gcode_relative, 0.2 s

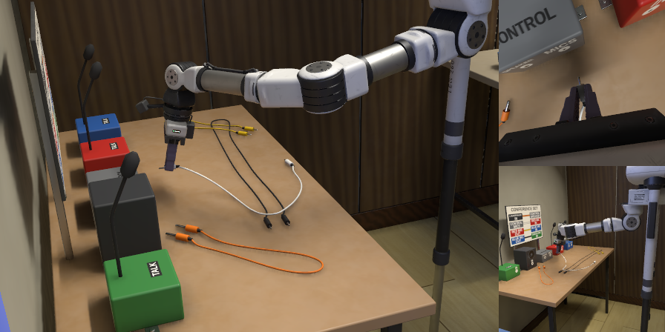R 873 -219 73, 24 -3 -97, -16 -99 -1, 11. Base. Camera 1085 1227 703, -25 -88 -41, -95 30 -5

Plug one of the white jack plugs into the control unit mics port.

G91 G1 X20.9 Y9.5 Z-15.5 A-0.3 B-0.2 C6.6 S0.0
